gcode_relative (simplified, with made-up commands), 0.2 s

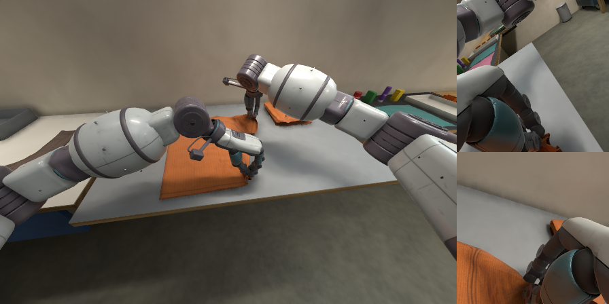R 912 -218 863, 0 -2 -100, 85 -52 1, 0, tips 23 53 151, 31 70 155, 7 66 152. L 578 -124 850, 0 -18 -98, 0 98 -18, 0, tips 21 -54 151, 31 -65 154, 6 -67 154. Base. Head -8 42. Camera 263 -12 1227, 74 -11 -67, -14 -99 0

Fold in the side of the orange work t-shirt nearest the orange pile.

T1 G91 G1 X3.1 Y13.9 Z16.7 A-2.8 B0.4 C4.4 S0.0
T2 G91 G1 X0.1 Y3.6 Z1.9 A-1.3 B-0.3 C0.0 S0.0
